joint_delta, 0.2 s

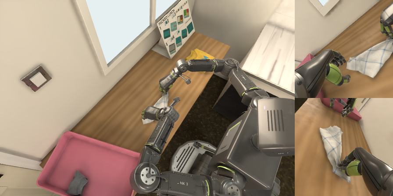R joints 74 46 -74 90 96 -60 -28, 532 -152 33, 1 1 -100, 42 91 2, 0, tips 14 40 125, 22 49 125, 6 50 127, -13 47 122, -28 49 109. L joints 110 32 -107 116 66 -75 92, 476 76 104, -1 -1 -100, -100 -3 1, 44, tips 15 -17 124, 21 -76 125, 4 -76 125, -12 -77 122, -27 -79 109. Torso joints 290. Base. Camera 275 387 980, 30 -39 -87, -80 -60 -1

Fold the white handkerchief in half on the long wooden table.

R500500500500500500500501t505538480i496479490m499487492l500500500 L471456494486469484561499t500500500i499499500m500500500r500501500l500500500 B500500500
